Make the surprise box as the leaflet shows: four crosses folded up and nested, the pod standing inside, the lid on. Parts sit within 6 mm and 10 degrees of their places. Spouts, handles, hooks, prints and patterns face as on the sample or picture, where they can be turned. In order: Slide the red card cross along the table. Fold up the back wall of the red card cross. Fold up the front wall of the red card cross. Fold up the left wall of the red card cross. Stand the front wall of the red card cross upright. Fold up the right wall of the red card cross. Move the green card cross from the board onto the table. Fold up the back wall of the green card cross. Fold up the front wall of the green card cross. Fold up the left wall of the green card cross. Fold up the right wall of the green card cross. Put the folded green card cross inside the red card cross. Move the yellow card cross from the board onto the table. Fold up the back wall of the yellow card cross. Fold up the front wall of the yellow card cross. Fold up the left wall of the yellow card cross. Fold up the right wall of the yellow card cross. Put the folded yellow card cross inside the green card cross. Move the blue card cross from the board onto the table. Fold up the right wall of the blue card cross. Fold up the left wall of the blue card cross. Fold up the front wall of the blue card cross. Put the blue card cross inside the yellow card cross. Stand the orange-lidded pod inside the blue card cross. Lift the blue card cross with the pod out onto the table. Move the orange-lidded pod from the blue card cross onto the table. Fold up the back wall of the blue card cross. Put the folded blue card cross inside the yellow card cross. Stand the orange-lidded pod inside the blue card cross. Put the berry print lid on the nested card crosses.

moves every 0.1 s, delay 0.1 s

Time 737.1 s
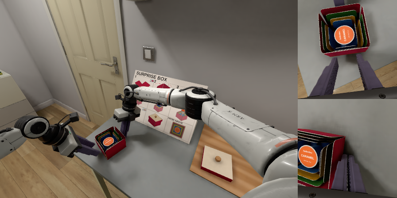C534 R467635357477595479570531565003e541557327 L441625333534588532568500426044e393561241

L499500500
hold
L501500502
L504500503
L505500504
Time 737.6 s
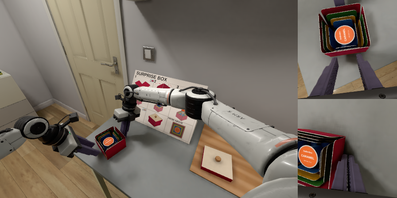C534 R467635357477595479570531565003e541557327 L441625334534588532568500426044e394562241

L504500504
L504500503
L504500503
L503500504
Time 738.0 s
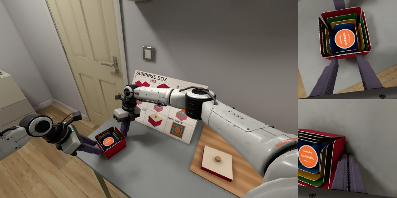C534 R467635357477595479570531564003e541557327 L443625335534588532568500426044e395562243

L503500504
L503500503
L502501502
hold
